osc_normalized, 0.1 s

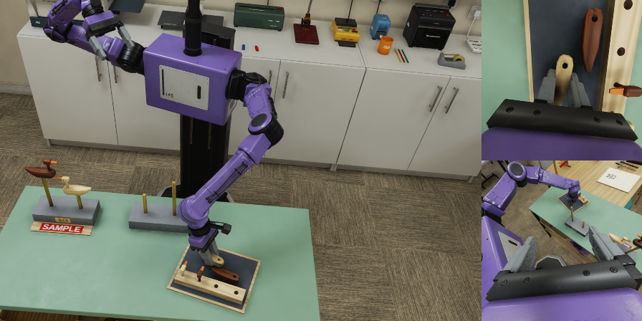R 311 -153 1283, 34 73 -59, 90 -44 -2, 94. L 614 313 806, 5 34 -94, 99 -13 0, 26. Base. Camera 1422 572 2015, -72 -18 -67, -32 94 9

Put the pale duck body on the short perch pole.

[0.000, 0.000, 0.000, 0.000, 0.000, 0.000, -1.00, -0.007, -0.030, 0.062, 0.000, 0.000, 0.013, 1.00, 0.000, 0.000, 0.000]
